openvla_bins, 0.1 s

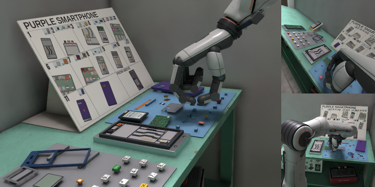R 139 30 836, 2 99 12, -100 1 7, 0, tips 25 55 155, 26 78 157, 9 62 105, -14 57 94, -31 55 85. Base. Camera 1098, -5 -95 -30

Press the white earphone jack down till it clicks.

118 133 114 128 128 127 0 128 129 128 128 127 128 128 128 128 128 128 128 128 128 128 128 128 128
